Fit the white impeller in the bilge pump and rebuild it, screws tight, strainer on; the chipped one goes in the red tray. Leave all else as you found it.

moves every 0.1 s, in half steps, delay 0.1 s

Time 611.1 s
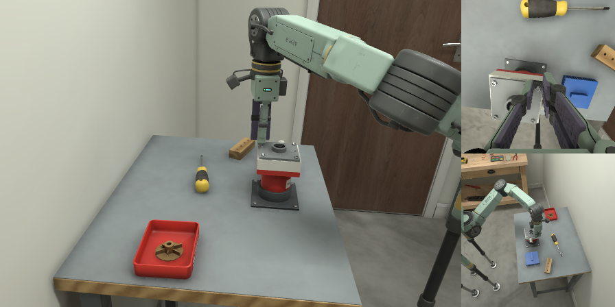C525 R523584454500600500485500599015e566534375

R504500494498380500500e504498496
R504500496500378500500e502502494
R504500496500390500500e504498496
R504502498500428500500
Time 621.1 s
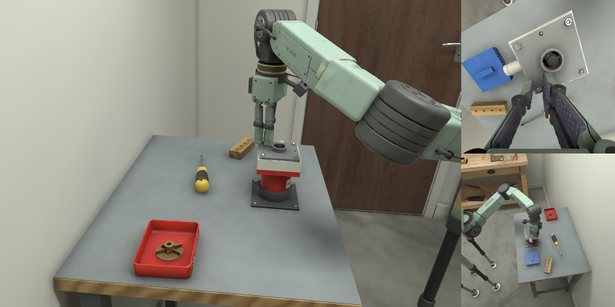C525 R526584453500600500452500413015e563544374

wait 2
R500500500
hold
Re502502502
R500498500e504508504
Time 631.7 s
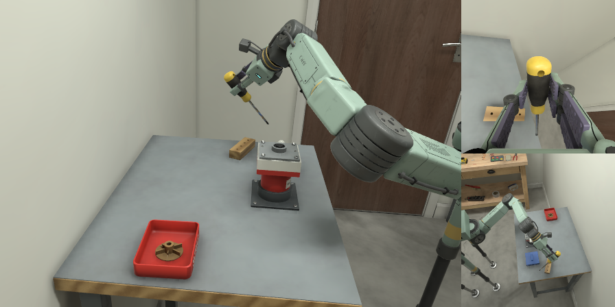C525 R512567509450558564545454577032e560558385

R568424529503538560500
R566428523503532558500
R558438517503526550500
R546452511503520538500
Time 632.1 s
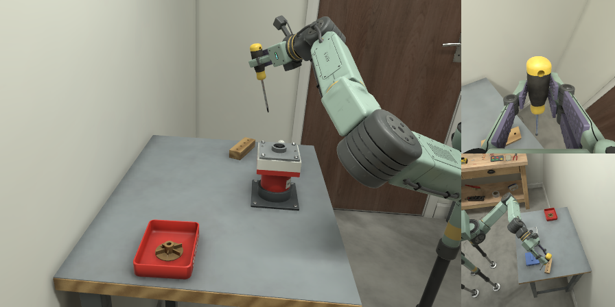C525 R528549516449532580581486557032e562558381

R530470504502512524500
R516484502502506512500
R504496502500502504500
hold
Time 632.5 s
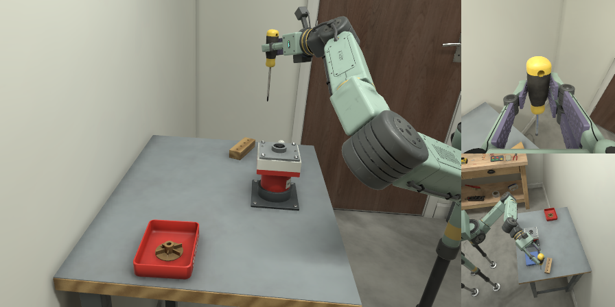C525 R534543517451523584586498550032e562558380

hold
hold
B500503500
B500508500
B499514500
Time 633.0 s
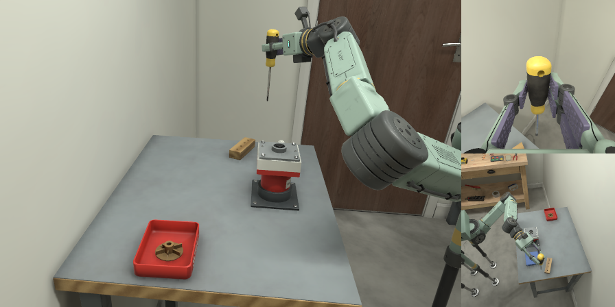C525 R534544517452524584587499550032e562558379

B499520500
R500498498 B498525500
B498529500
B498533500
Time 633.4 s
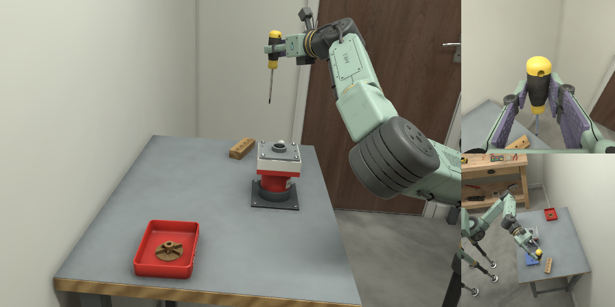C525 R535544508452524584587499550032e564558369

B498537500
B498540500
B498541500
B498542500
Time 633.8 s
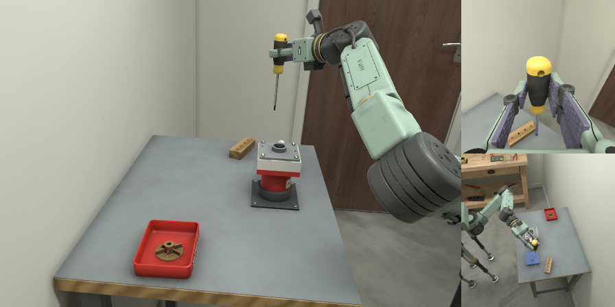C525 R537543494452524584587499550032e566558357

B498542499
B498542499
B497541500
B497539500
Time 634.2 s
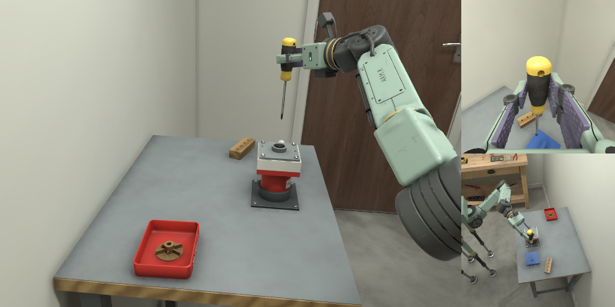C525 R540543474452524584587499550032e569558335

B498537500
B499533500
B499529500
B498524500
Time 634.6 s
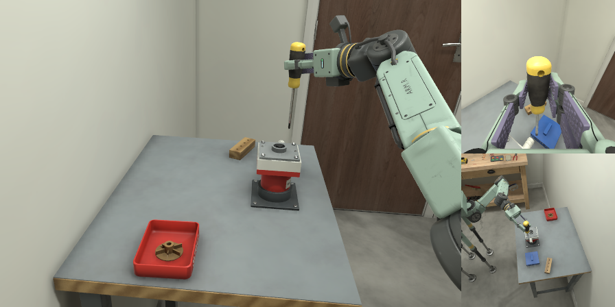C525 R542543459452524584587499550032e571558320

B498519500
B499514500
B500508500
hold
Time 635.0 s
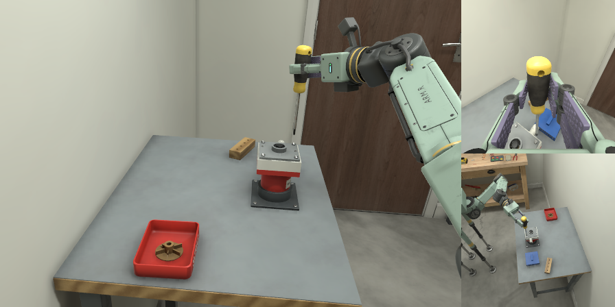C525 R544543451452523584587499550032e572558314

hold
hold
hold
R500508500500492500500
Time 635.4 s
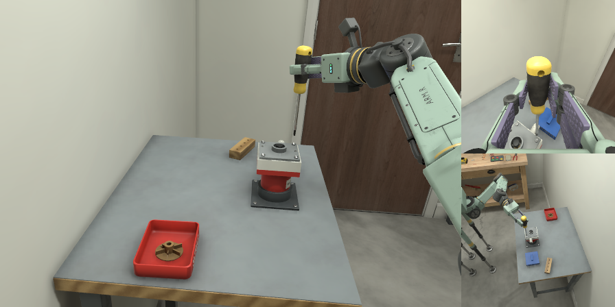C525 R543543451452524584587499550032e572558314

R502518500500484500500
R502520500
R500516498500496500500
R500514498
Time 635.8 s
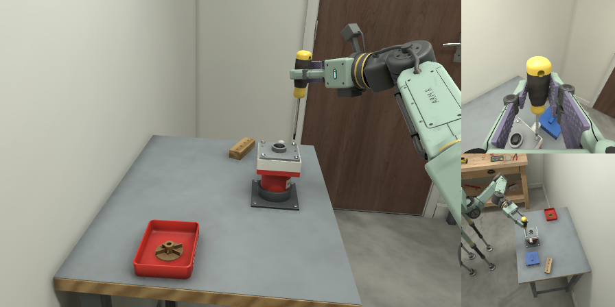C525 R544547451446524581583499556032e572557315

R500512500
R500512500
R500512500500502500500
R498512500500510500500
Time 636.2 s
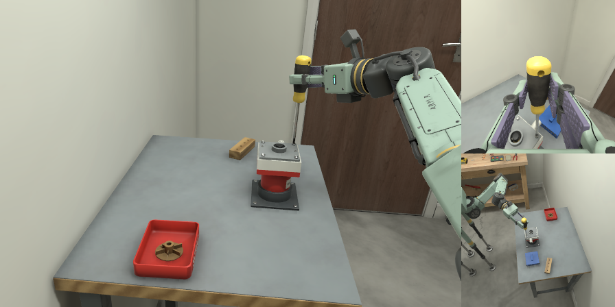C525 R544549451446523581583499556032e571559314

R498512502498520498500
R496512502498528498500
R496512500498534498500
R494512500500538498500
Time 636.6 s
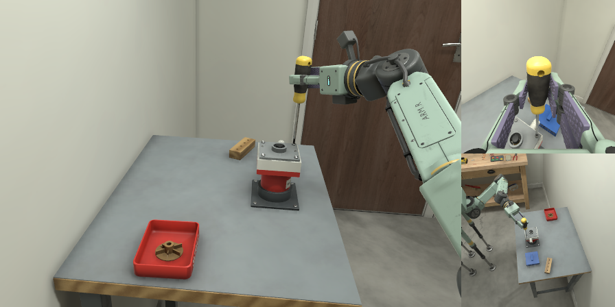C525 R544549451459523588590499543032e571564311

R494512502500540498500
R496512502498540500500
R496512502498538500500
R496512502500540500500
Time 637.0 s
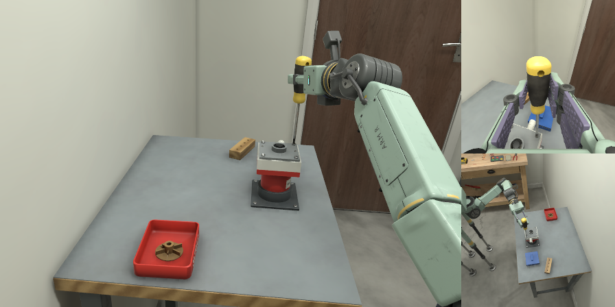C525 R543549450481523595598499519032e568575312

R498512504500540500500
R498512504500540500500
R498512504500540500500
R498512504500540500500
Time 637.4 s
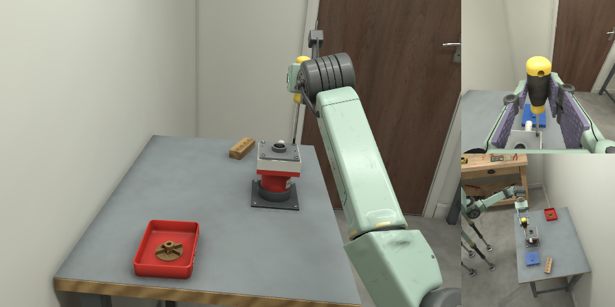C525 R542549450512524596599499488032e560590326

R498510506500540498500
R498510506502540498500
R498510506502542498500
R498510506502542500500
